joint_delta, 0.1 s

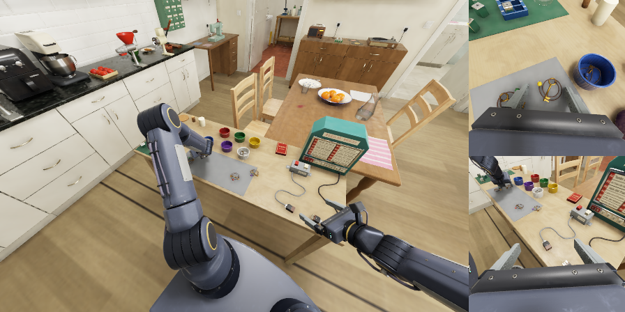R joints -4 15 -4 137 92 26 28, 393 -65 969, 43 68 -59, 86 -50 6, 110. L joints 43 41 6 98 68 -35 124, 448 599 818, 24 61 -75, 93 -37 0, 73. Torso joints 503. Camera 37 45 1515, 55 38 -74, 57 -82 0

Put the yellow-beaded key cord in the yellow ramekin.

R500500500500499500501500 L500502500499499500501460
